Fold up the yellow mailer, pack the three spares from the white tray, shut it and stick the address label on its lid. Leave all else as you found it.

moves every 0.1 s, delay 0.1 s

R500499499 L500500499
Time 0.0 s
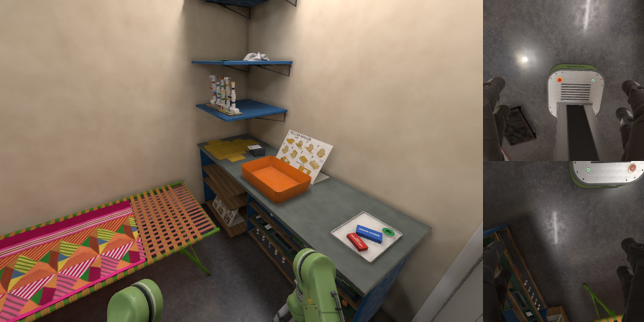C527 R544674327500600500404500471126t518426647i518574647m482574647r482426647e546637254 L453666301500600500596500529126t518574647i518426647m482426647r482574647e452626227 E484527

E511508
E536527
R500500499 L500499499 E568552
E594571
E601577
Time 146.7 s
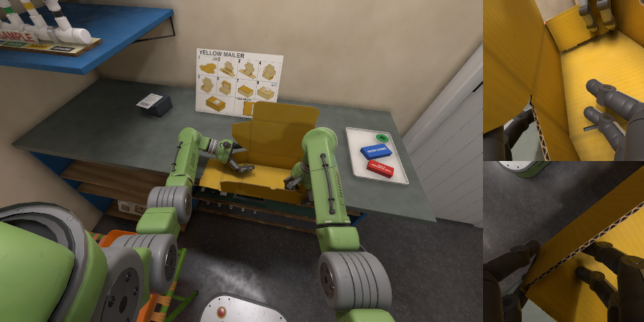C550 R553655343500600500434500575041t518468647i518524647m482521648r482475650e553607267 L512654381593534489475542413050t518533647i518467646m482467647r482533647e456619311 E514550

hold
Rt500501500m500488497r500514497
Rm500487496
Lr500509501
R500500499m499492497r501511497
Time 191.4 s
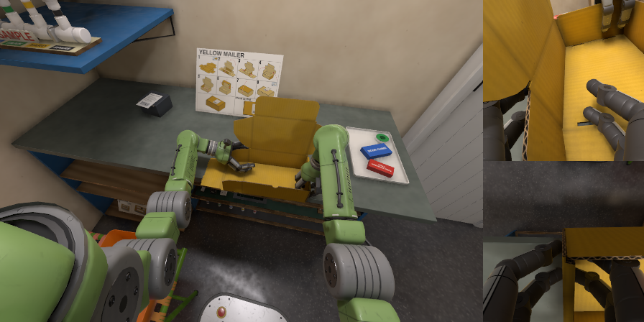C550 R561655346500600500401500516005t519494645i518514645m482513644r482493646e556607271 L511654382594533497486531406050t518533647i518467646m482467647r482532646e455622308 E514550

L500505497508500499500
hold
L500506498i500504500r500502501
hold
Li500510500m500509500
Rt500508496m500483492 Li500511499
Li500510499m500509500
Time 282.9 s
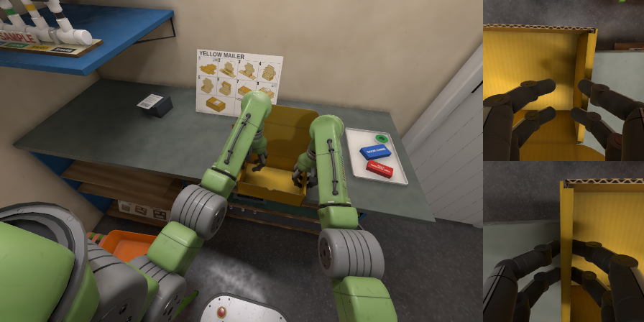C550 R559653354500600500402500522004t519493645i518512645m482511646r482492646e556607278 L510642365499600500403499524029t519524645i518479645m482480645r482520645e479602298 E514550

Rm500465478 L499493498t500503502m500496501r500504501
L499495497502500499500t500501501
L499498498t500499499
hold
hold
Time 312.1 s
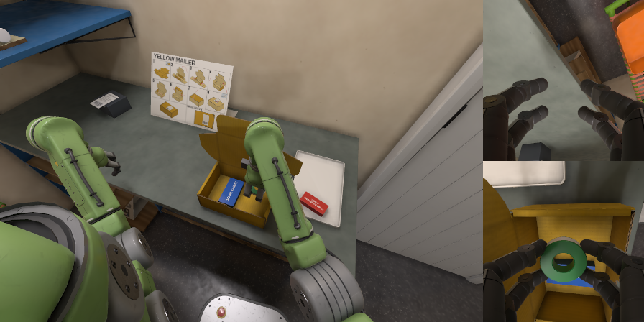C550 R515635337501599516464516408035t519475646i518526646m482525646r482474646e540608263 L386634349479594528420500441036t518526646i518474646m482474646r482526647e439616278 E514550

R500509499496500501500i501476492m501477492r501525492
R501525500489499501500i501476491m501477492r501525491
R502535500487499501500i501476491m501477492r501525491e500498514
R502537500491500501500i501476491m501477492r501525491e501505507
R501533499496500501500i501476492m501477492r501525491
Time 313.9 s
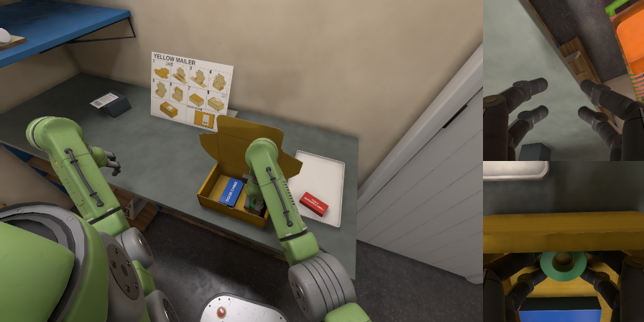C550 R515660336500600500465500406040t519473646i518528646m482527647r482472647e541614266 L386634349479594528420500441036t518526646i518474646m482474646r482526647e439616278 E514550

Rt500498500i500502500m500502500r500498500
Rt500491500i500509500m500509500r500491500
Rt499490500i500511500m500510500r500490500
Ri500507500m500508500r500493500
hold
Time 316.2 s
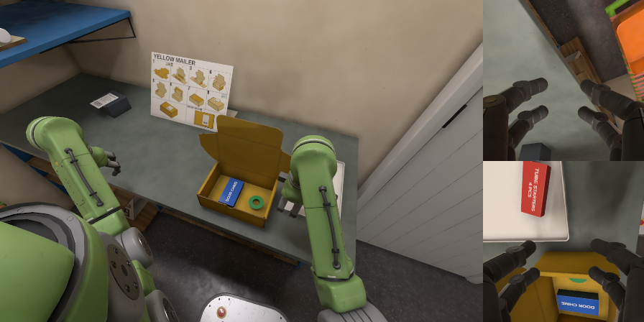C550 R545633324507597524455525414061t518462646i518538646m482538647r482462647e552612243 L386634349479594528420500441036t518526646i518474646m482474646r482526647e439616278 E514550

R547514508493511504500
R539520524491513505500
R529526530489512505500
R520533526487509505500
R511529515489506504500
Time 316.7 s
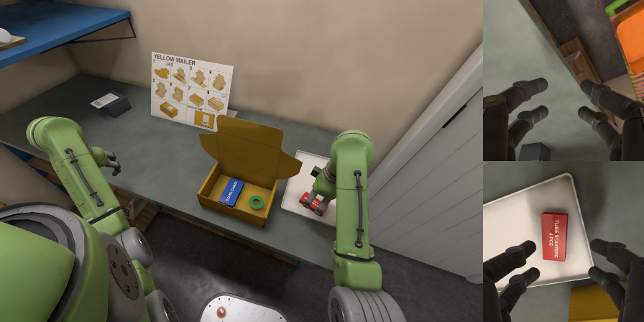C550 R565643332502600507438507422061t518462646i518538646m482538647r482462647e557608259 L386634349479594528420500441036t518526646i518474646m482474646r482526647e439616278 E514550

R505514505
hold
R500499498
Re500510503 Le500499501
hold
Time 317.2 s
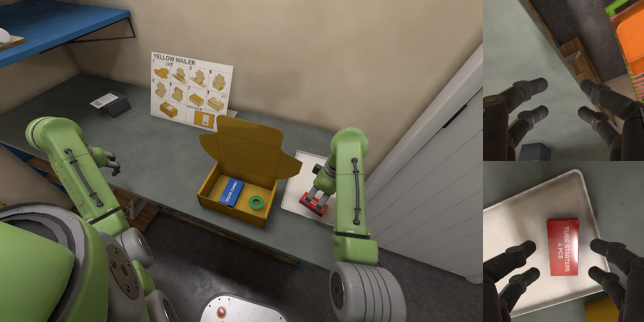C550 R566648335500600500435500424061t518462646i518538646m482538647r482462647e558609262 L386633349479593529420500441036t518526646i518474646m482474646r482526647e439615279 E514550

hold
hold
R499508499
R498515499e499505497
R499517499e499500498 Le499503502
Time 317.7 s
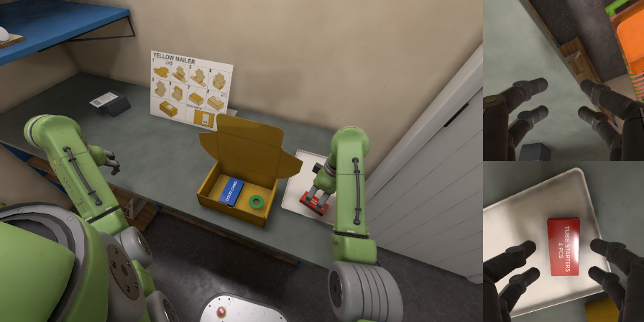C550 R566650335500600500435500424061t518462646i518538646m482538647r482462647e557611262 L386633349479594528420500441036t518526646i518474646m482474646r482526647e439615278 E514550

R500515499
R500515499
R500513499
R500508499
R501502499
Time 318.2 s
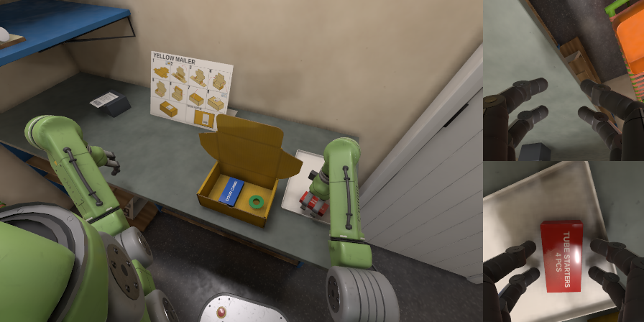C550 R566658335500600500435500424061t518462646i518538646m482538647r482462647e557614261 L386633349479594528420500441036t518526646i518474646m482474646r482526647e438616278 E514550

hold
hold
Rt500503500i500497500m500497500r500503500
Rt500505500i500495500m500495500r500505500
Rm500495500r500505500
Rt500505500i500495500m500495500r500505500
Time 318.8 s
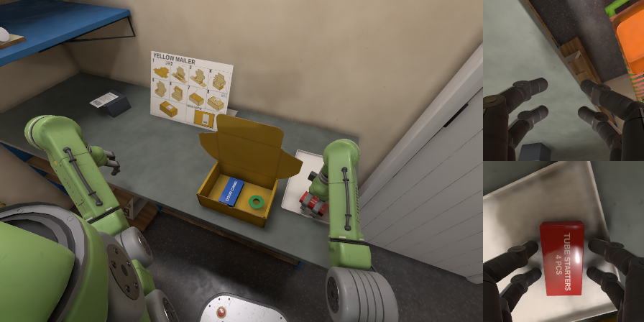C550 R566658335500600500435500424053t518466646i518534646m482534647r482466647e557614261 L386633349479594528420500441036t518526646i518474646m482474646r482526647e438616279 E514550

Rt500504500i500495500m500495500r500505500
Rt500504500i500495500m500495500r500505500
Rt500504500i500495500m500495500r500506500
Rt500504500i500495500m500495500r500506500
Rt501500500i500499500m500499500r500501499
Rt500506499i500490498m500490498r500510497
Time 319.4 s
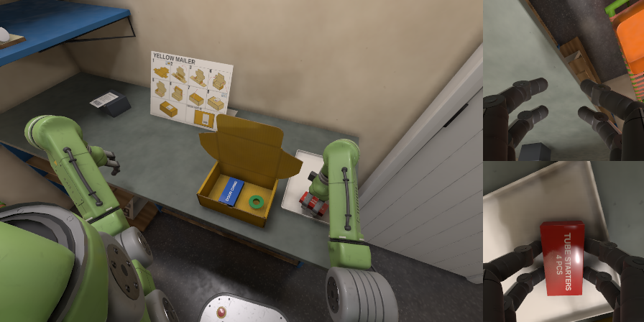C550 R566658335500600500435500424042t518471647i518529647m482529647r482472647e557614261 L386633349479594528420500441036t518526646i518474646m482474646r482526647e438616279 E514550

Rt500513496i500481494m500480494r500520493
Rt500518495i500474491m500474491r500527491
Rr500526491
Rt500516495
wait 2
R500483499e500496503
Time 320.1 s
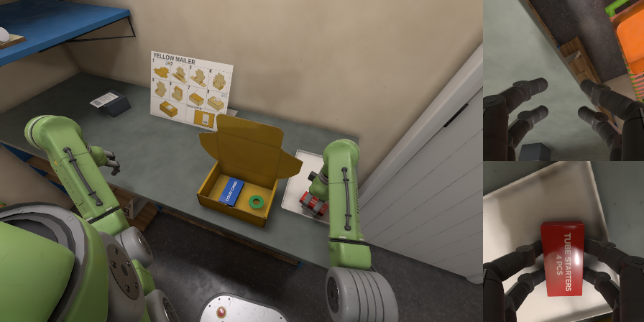C550 R566659335500600500435500424038t518473646i518527646m482527646r482474646e557614261 L386633349479594528420500441036t518526646i518474646m482474646r482526647e438616279 E514550

R499467497501499499500e500490502
R495459489507496497500e496492486
R488460479513492496500e493501468
R480463470513487494500
R472468467510484493500
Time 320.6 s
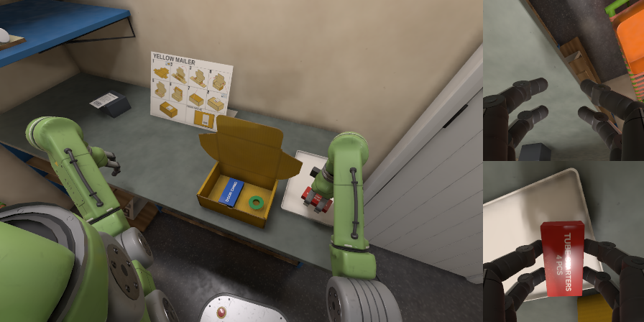C550 R562641330504599513442513420038t518473646i518527646m482527646r482474646e554613249 L386634348479594528420500441036t518526646i518474646m482474646r482526647e438616278 E514550

R461476478507486494500
R453485493504489497500
R449492507502493499500
R448497516501496501500
R448499520499497503500
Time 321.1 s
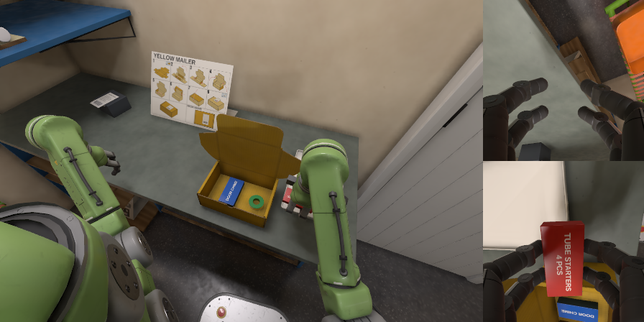C550 R539632325508596525460526412038t518473646i518527646m482527646r482474646e549611247 L386633349479594528420500441036t518526646i518474646m482474646r482526647e438616279 E514550

R449500521498498503500
R449499521497498503500
R449499522497498503500
R449499522495498502500
R449500522494498501500
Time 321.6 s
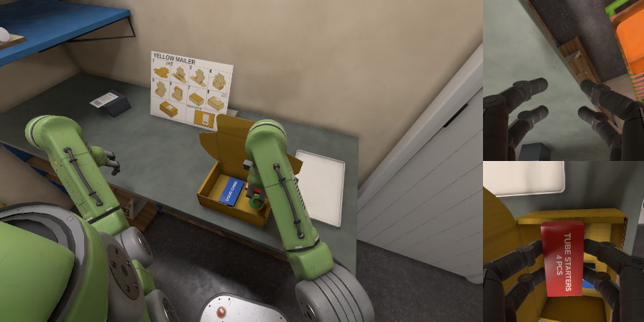C550 R512632337504598519462519409038t518473646i518527646m482527646r482474646e537603264 L386633349479594528420500441036t518526646i518474646m482474646r482526647e439616279 E514550

R453503521494498501500
R460506517494498500500
R477504509
R492501502
hold
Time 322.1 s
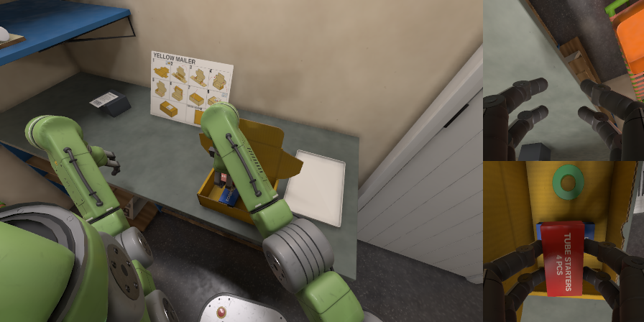C550 R493635345505600509465510407038t518473646i518527646m482527646r482474646e527596275 L387634348479594528420500441036t518526646i518474646m482474646r482526647e439616278 E514550

hold
hold
hold
R501500500r500524492
hold
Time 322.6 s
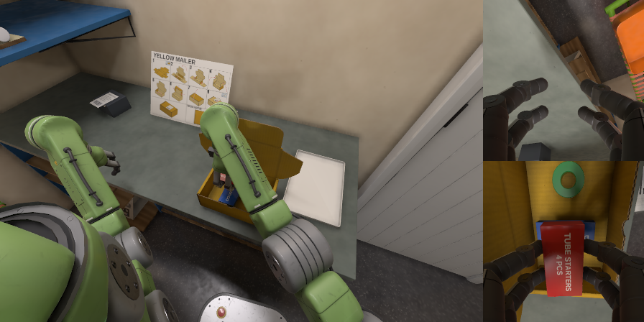C550 R492635345504599510465510407038t518473646i518527646m482527646r482474646e527596275 L386633349479594528420500441036t518526646i518474646m482474646r482526647e439616278 E514550

hold
R501499499
hold
hold
R502517500495500503500
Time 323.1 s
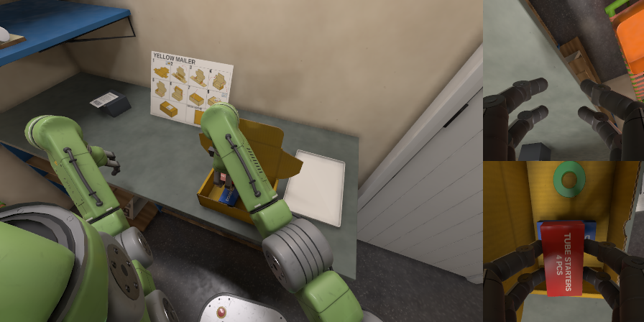C550 R493635345504599510465510407038t518473646i518527646m482527646r482474646e527596276 L386633349479594528420500441036t518526646i518474646m482474646r482526647e439616278 E514550

R503534500490501504500
R502537500492501503500
R501530500
R501523498
R501515498
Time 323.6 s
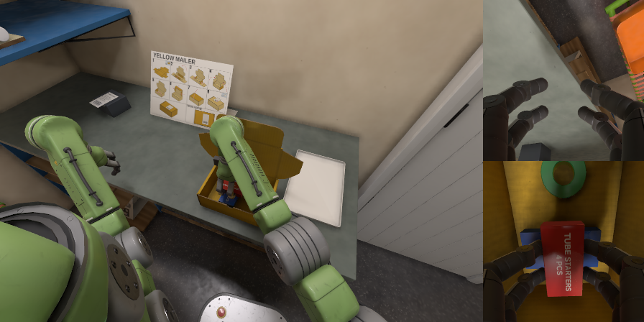C550 R493652345500600499464499407038t518473646i518527646m482527646r482474646e528602278 L386633348479594528420500441036t518526646i518474646m482474646r482526647e439616278 E514550

R500507498
hold
hold
hold
R501499499
hold
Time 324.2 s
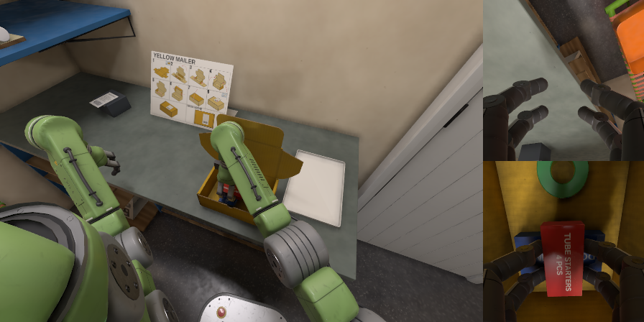C550 R493653345500600500464500407038t518473646i518527646m482527646r482474646e529603278 L386633348479594528420500441036t518526646i518474646m482474646r482526647e439616278 E514550

R501498498
hold
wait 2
Rt500508498i500487497m500487497r500512497 L510496500502509502500
Rt500501500i500499500m500499500r500501500 L520494500504518504500
Rt500499500i500501500m500501500r500499500 L524493500504522504500
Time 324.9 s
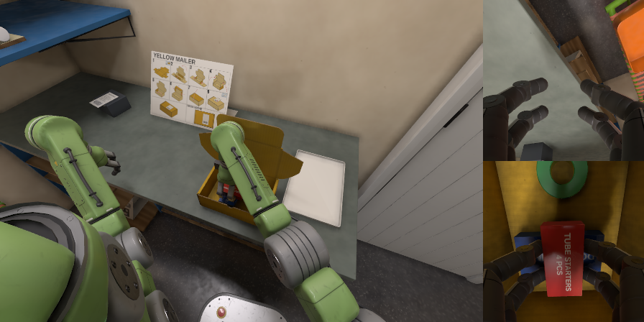C550 R493653345500600500464500407039t518473646i518527646m482527647r482473646e529603278 L389633349480593532415499448036t518526646i518474646m482474646r482526647e441617276 E514550

R501498499t500499500i500501500m500501500r500499500 L523493500504523504500
R501492499t500498500i500501500m500501500r500499500 L523493501504523504500
R501484499t500498500i500502500m500502500r500498500 L522493501504522504500
R500471499502500499500t500495500i500505500m500506500r500494500e498489502 L522493501505522504500e503501497
R502461497504500499500m500505500r500495500 L523494501505522504500e504505493
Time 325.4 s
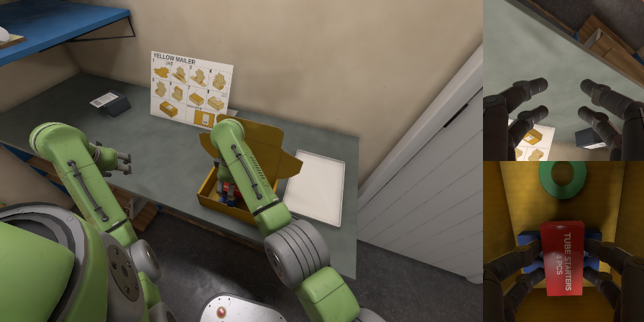C550 R493646345500600501464501407047t518469647i518531647m482531647r482469647e528600278 L402629350490588547401493491036t518526646i518474646m482474646r482526647e444620271 E514550

R511459492509499498500m500503500 L523493501505522504500e504505494
R522464486512499497500 L523493501504522504500
R534476479510500498500 L523492500504522504500
R543487476507500501500 L522493501504522504500
R547493474506499502500 L522493502505522504500
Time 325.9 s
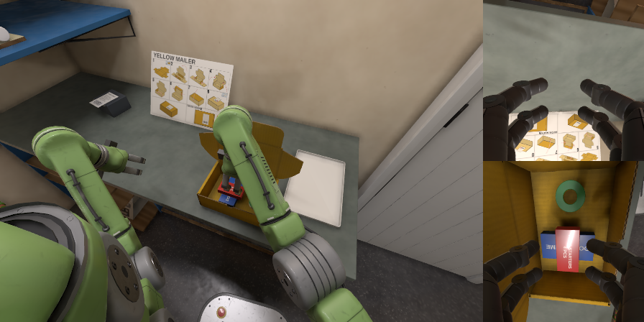C550 R504631339502598517465517408053t518466646i518534647m482534647r482466647e537602264 L414625352502584554405485526036t518526646i518474646m482474646r482526647e447622269 E514550

R547493474507499502500 L522493502505522504500
R547494474505499502500 L522494501504522504500
R547494474 L522493501504522504500
R547494474501500501500 L522493502504522504500
R544494476502499501500 L521494502504521504500
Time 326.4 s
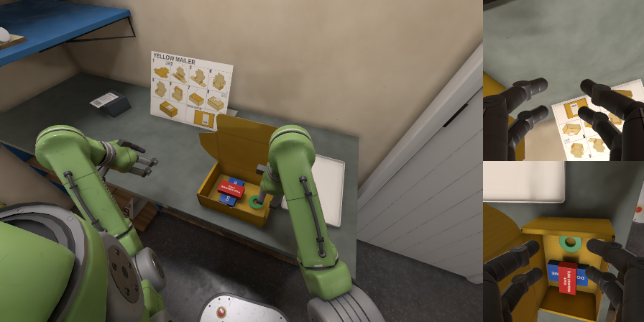C550 R528627327497596527466524409053t518466646i518534647m482534647r482466647e549611247 L425622354519580557425475561036t518526646i518474646m482474646r482526647e446622270 E514550

R528497484 L513496501503513503500
R511500493500500500500 L505497499
hold
hold
hold
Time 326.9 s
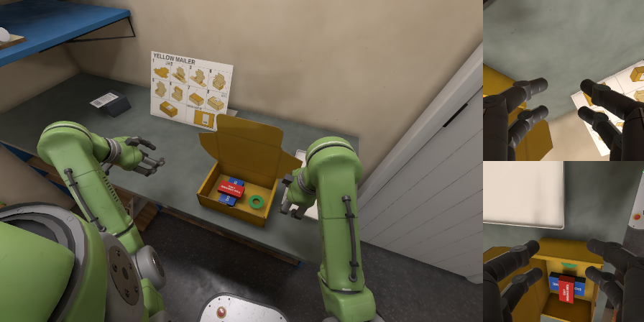C550 R537626322496596529466526410053t518466646i518534647m482534647r482466647e551612243 L430621354525579556436470571036t518526646i518474646m482474646r482526647e446621270 E514550

hold
L500499498
R501500498 L499499498
hold
hold
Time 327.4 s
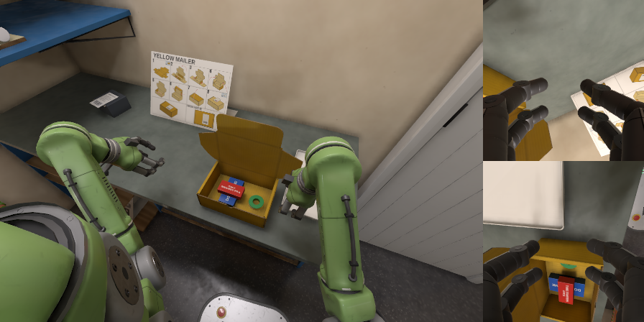C550 R538626322496596529466526410053t518466646i518534647m482534647r482466647e551612243 L430621354525579556436470571036t518526646i518474646m482474646r482526647e446621270 E514550

hold
L501499498 B498502499
B492507497
B483516494
B474524490
B466531487
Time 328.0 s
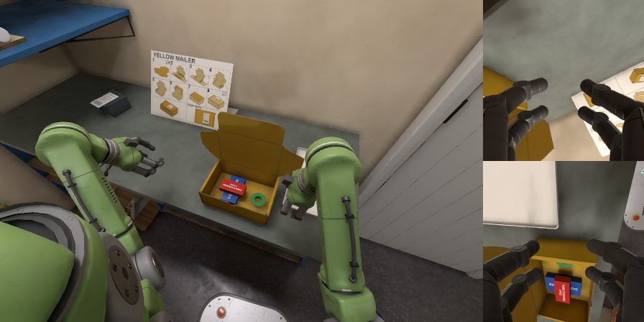C550 R537627321495596528466525409053t518466646i518534647m482534647r482466647e549612241 L429621353524580556436470571036t518526646i518474646m482474646r482526647e445621268 E514550

B460537486
B456542484
B453544482
B452545482
B453544483
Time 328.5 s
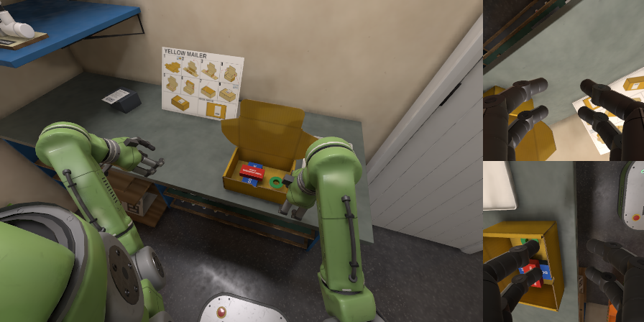C550 R538626321496596529466526410053t518466646i518534647m482534647r482466647e551612243 L430621354525579556436470571036t518526646i518474646m482474646r482526647e446621270 E514550

B456542483
B460538485
B466532487
B473525490
B481517493
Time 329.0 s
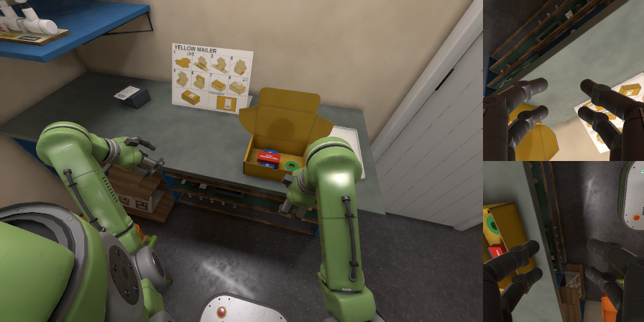C550 R538626322496596529466526410053t518466646i518534647m482534647r482466647e553612244 L431621354525579556436470571036t518526646i518474646m482474646r482526647e448621271 E514550

B490509496
hold
hold
hold
hold
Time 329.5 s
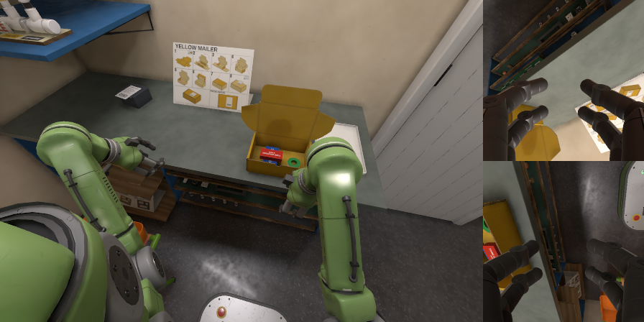C550 R538626321496596529466525410053t518466646i518534647m482534647r482466647e551612243 L430621354524579556436470571036t518526646i518474646m482474646r482526647e446621270 E514550

hold
hold
L500499499
hold
hold
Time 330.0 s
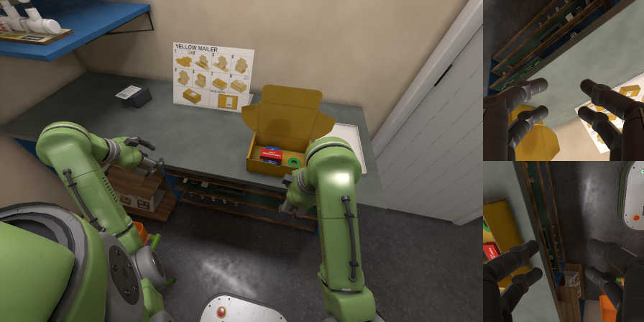C550 R538626322496596529466526410053t518466646i518534647m482534647r482466647e551612243 L430621354525579556436470571036t518526646i518474646m482474646r482526647e446621270 E514550

R503498502i500499500m500499500r500501500 L503498502500501500500t500501500i500499500m500499500r500501500
R515493515502499501500t500505500i500495500m500495500r500505500 L516494514499506502500
R527487531504498502500 L530490528498511504500
R534485540503497503500t500505500i500495500m500495500r500505500 L538487536497514505500
R536484542i500496499m500496499r500504499 L540487537497515504500
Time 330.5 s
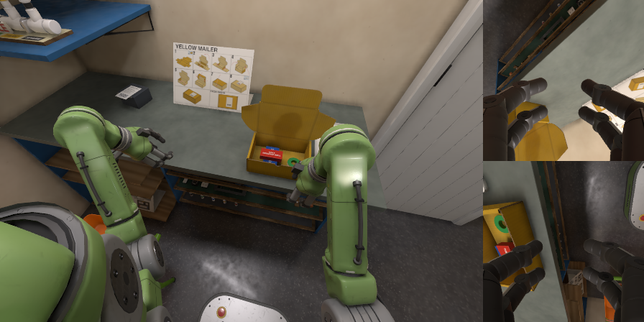C550 R547622333493595531468527409044t518471647i518530647m482530647r482470647e553610253 L441618365528582549448470580038t518527646i518474646m482473646r482527647e446616280 E514550

R536483541501498502500t500510497i500485496m500484496r500515496 L539487536498514504500
R535482539501497502500t500502499i500497499m500496499r500503499 L539486535498514504500
R535482538501497502500t500508498i500489497m500488497r500511497 L539485534498514505500
R535483539501498502500t500496502i500506502m500507502r500494502 L539486535498514505500
R535483541500498502500 L539487535498514504500
